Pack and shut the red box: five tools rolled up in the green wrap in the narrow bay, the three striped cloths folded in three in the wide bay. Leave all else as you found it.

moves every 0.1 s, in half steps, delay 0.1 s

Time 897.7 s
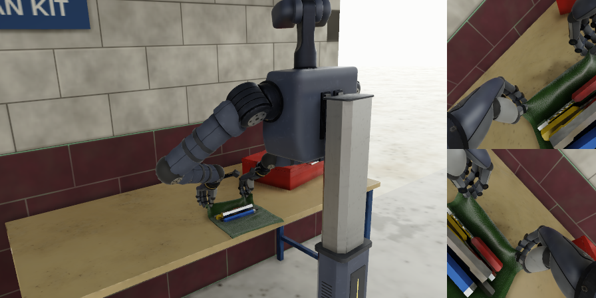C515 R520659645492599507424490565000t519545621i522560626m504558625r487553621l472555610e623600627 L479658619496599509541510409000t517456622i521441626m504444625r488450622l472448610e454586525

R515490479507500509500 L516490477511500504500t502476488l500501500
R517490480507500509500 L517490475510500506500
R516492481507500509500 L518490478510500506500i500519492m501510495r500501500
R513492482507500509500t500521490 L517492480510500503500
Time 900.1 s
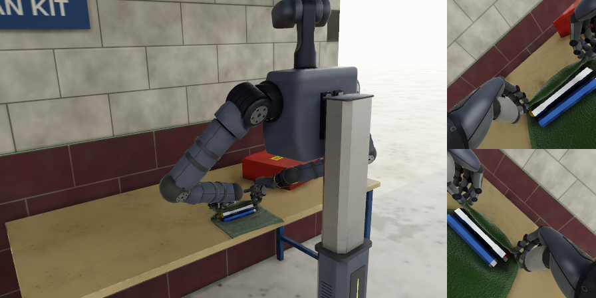C515 R531658631469591528431458559000t519545622i524560626m504555625r487551621l472553610e641604608 L491657604483591538537541417000t518456622i524442626m504445626r488451622l472449610e460595506

R511504486504500505500e512498488 L511506486507500504500
R509504489504500505500 L509504489505500503500
hold
hold
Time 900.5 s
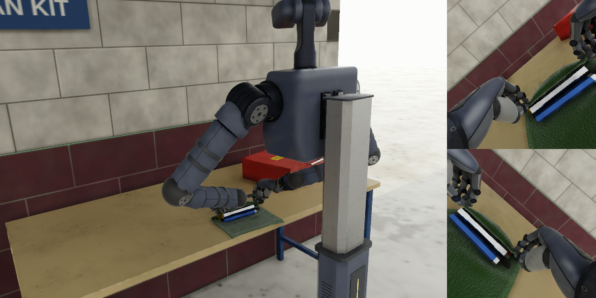C515 R533659628465589530433454558000t519545622i524560626m504555625r487551621l472553610e644604605 L493658601481589542536546419000t518456622i524442626m504445626r488451622l472449610e462596503

hold
hold
hold
hold
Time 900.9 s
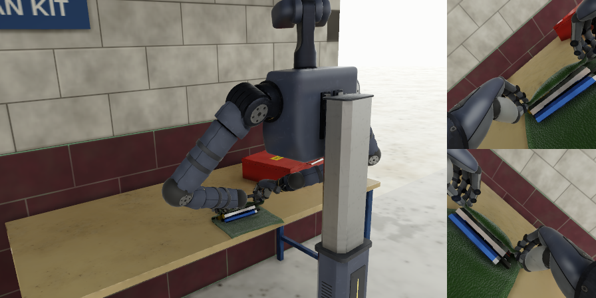C515 R533659628465588530433453558000t519545622i524560626m504555625r487551621l472553610e644604604 L493658601481589542536547419000t518456622i524442626m504445626r488451622l472449610e462596503

hold
hold
hold
hold
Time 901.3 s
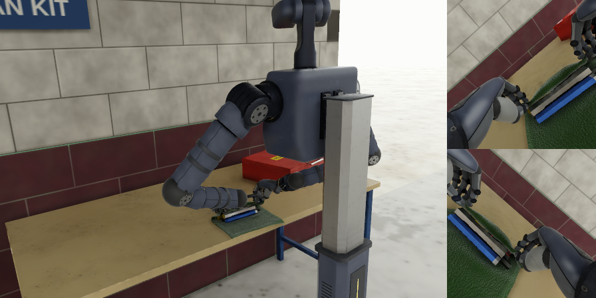C515 R533659628465588530433453558000t519545622i524560626m504555625r487551621l472553610e644604604 L493658601481589542536547419000t518456622i524442626m504445626r488451622l472449610e462596503

hold
hold
R503502495502498501500 L503502495503500502500
R508506491504498505500 L507504488505500503500
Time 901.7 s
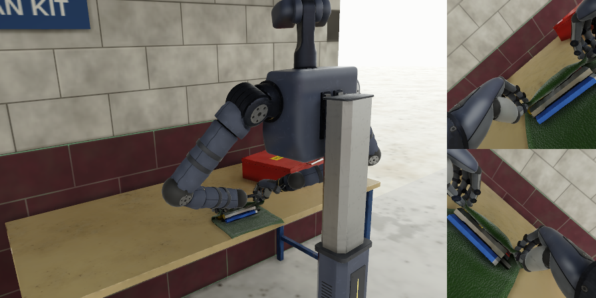C515 R533659628465588530433453558000t519545622i524560626m504555625r487551621l472553610e644604604 L493658601481589542536547419000t518456622i524442626m504445626r488451622l472449610e462596503

R509508489504500505500 L511506486505500503500
R508506491504500505500 L510504487505500503500
R506502490498500499500t499516493i496484494m501495498r500502500l500502500 L510502492498500499500t500483492i496514494m501507496r500498500l500498500
R504500489495500492500t497500499i497493497m500501499r500506500l500505500 L509500493491500495500t498498499i496505498m500501498r500493500l500493500
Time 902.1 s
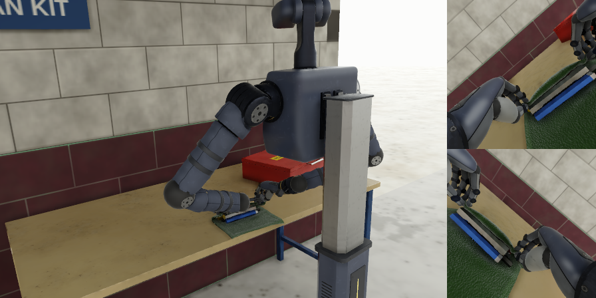C515 R534660626462586533434450556000t519546622i524560627m504555625r487551621l472553610e645604601 L494659599479586546535550421000t518456622i524442626m504445626r488451622l472449610e464597501

R504500489492500490500t496489502i497499499m500505501r500508500l500508500 L508500491490500494500t498509502i498498499m500495499r500493500l500491500
R507502488492500490500t496488503r500507500l500507500 L508500486487500495500t498510502i499499499r500492500
R511502486492500490500t497486502i499503499m500508501r500507500l500506500 L509502485487500495500t498514502i499496499m501493500r500492500l500492500e491494504
R514504485490500489500t499493501m500504500l500505500 L512504484489500496500t499508501i499496500m500496500
